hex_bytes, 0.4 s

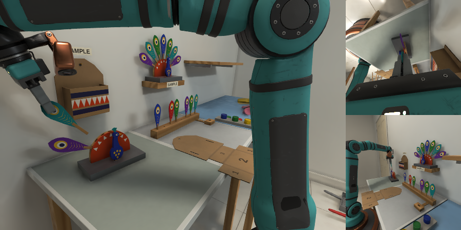R -312 132 447, 26 93 27, -72 0 69, 3. Camera 1150, 1 29 96, 100 -4 0

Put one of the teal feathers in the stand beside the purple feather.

7BA7FA8B88047F97FFFFF
